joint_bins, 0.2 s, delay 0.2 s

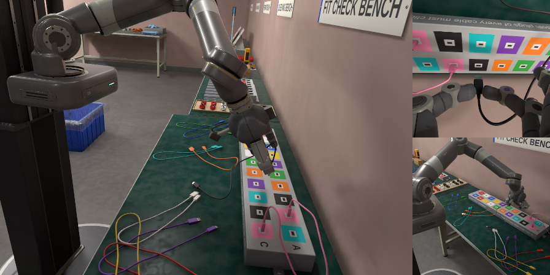R joints -36 66 -67 108 -54 -75 23, 698 -61 909, 46 19 -87, -22 97 10, 8, tips 0 -20 159, 30 95 176, 0 11 161, -30 94 176. Torso joints 787. Base. Camera 689 -799 1280, -20 90 -39, 97 24 6

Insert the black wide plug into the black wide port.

132 138 135 116 133 134 128 0 128 128 128 128 128 128 128 128 128 128 128 128 128 128 128 128
